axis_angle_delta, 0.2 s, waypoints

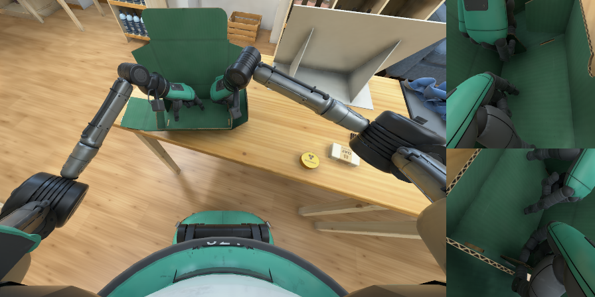R 571 -21 35, 36 -35 -86, 25 93 -27, 0, tips 16 38 105, 20 53 104, 6 45 62, -10 43 55, -22 42 50. L 542 125 15, 2 1 -100, -49 87 0, 63, tips 15 7 124, 15 -100 125, 6 -43 74, -10 -40 66, -22 -39 59. Base. Head 0 50. Camera 168 -1 458, 45 0 -89, 0 -100 0

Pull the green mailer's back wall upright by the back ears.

right position: 0.0 -0.2 -1.5; rotation: -0.64 0.75 -0.14 1.3; thumb: 0.5 2.0 -1.3; index: 0.3 -1.5 -0.7; middle: 0.0 0.0 0.0; ring: 0.0 0.0 0.0; little: 0.0 0.0 0.0
left position: -0.1 0.1 -0.1; rotation: -0.63 0.76 -0.16 0.8; gripper: 5.5; thumb: 0.2 -0.9 0.2; index: 0.1 -0.1 0.0; middle: 0.0 0.0 0.0; ring: 0.0 0.0 0.0; little: 0.0 0.0 0.0
base: 0.0 0.0 0.0
head: 0.1 0.0
